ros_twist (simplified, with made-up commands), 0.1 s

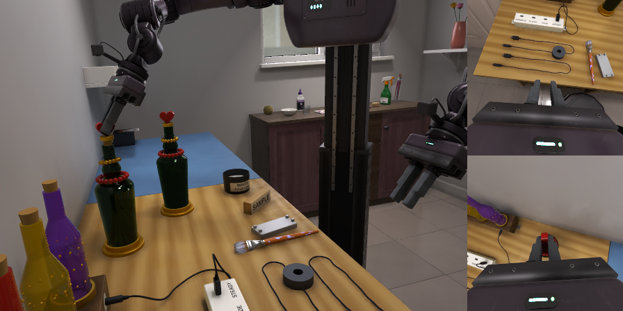R 562 -403 297, 51 -25 -82, -44 -90 0, 11. L 429 201 164, 46 -44 -77, -70 -72 0, 20. Base. Camera 1090 211 429, -84 -46 -27, -47 88 -6

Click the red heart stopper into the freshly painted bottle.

right_twist: {linear: {x: 0.000, y: 0.000, z: 0.000}, angular: {x: 0.00, y: 0.00, z: 0.00}}
right_gripper: {position: 0.000}
left_twist: {linear: {x: 0.000, y: 0.000, z: 0.000}, angular: {x: 0.00, y: 0.00, z: 0.00}}
left_gripper: {position: 0.020}
cmd_vel: {linear: {x: 0.000, y: 0.000}, angular: {z: 0.00}}
